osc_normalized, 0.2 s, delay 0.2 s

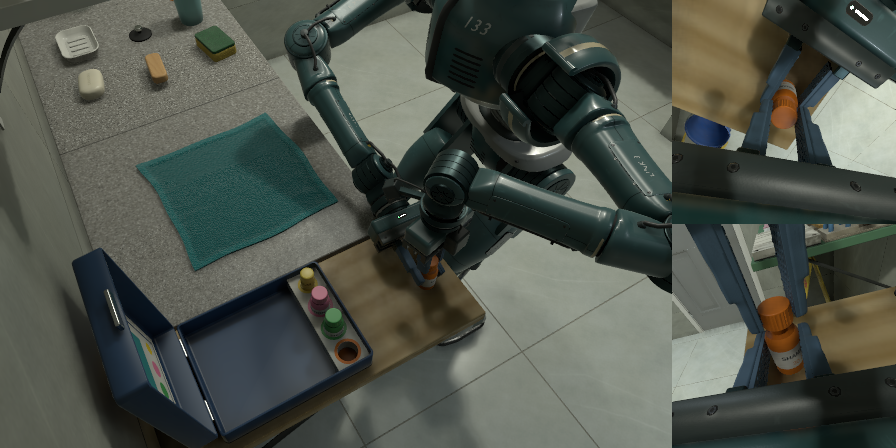R 309 319 34, -8 97 -24, 100 8 0, 30. L 310 317 76, 0 0 -100, -93 -36 0, 25. Base. Camera 632 701 837, -22 -54 -81, -93 38 0

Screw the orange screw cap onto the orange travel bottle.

[0.000, 0.000, 0.000, 0.000, 0.000, 0.000, 0.99, -0.002, 0.000, 0.003, 0.002, 0.000, -0.644, 1.00, 0.000, 0.000, 0.000]
